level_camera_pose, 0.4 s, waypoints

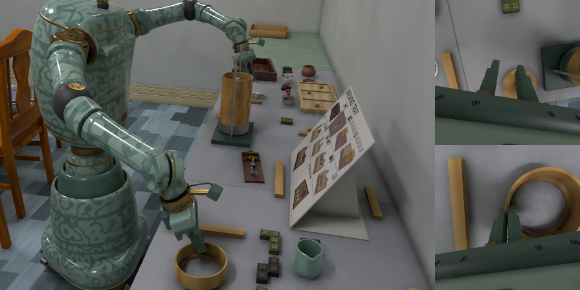R -12 585 686, 38 93 4, 8 1 -100, 4. L 158 463 1565, 34 92 -18, -48 1 -88, 28. Base. Camera 618, 2 44 90, 100 -4 0
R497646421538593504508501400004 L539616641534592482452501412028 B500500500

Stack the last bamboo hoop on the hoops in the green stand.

R502619446538592507517500401000
